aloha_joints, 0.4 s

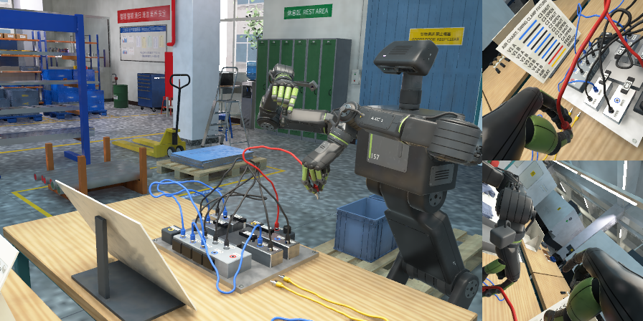R joints 87 55 -49 119 96 -55 0, 434 -88 454, 39 40 -83, 31 79 53, 47, tips 16 5 124, 15 90 125, 7 43 74, -10 40 66, -22 39 59. L joints 102 31 -87 122 75 -83 82, 400 26 264, -14 -6 -99, -97 21 13, 6, tips 15 -36 124, 24 -58 126, 6 -57 125, -10 -43 56, -22 -41 51. Torso joints 454. Base. Camera 1182 951 612, -49 -84 -23, -87 49 3
[1.783, 0.546, -1.517, 2.131, 1.313, -1.446, 1.439, 0.07, 0.015, -0.036, 0.124, 0.024, -0.058, 0.126, 0.006, -0.057, 0.125, -0.010, -0.043, 0.056, -0.022, -0.041, 0.051, 1.517, 0.968, -0.857, 2.084, 1.676, -0.957, 0.008, 0.49, 0.016, 0.005, 0.124, 0.015, 0.090, 0.125, 0.007, 0.043, 0.074, -0.010, 0.040, 0.066, -0.022, 0.039, 0.059, 0.454, 0.000, 0.000, 0.000]

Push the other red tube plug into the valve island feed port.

[1.725, 0.600, -1.533, 1.952, 1.279, -1.279, 1.170, 0.00, 0.017, -0.050, 0.119, 0.022, -0.048, 0.123, 0.006, -0.049, 0.121, -0.010, -0.044, 0.056, -0.021, -0.041, 0.052, 1.603, 0.980, -0.817, 1.921, 1.923, -1.224, -0.128, 0.49, 0.015, 0.004, 0.124, 0.014, 0.090, 0.125, 0.007, 0.043, 0.074, -0.010, 0.040, 0.066, -0.022, 0.039, 0.060, 0.454, 0.000, 0.000, 0.000]
